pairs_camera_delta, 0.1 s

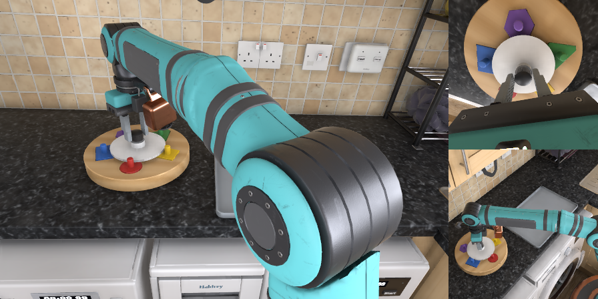R -227 -43 765, -5 84 54, 69 -36 63, 38. Camera 476, 5 -84 -55

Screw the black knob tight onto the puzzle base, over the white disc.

position x=+0 y=+0 z=+0 rotation rx=+1.3 ry=-15.3 rz=-9.9
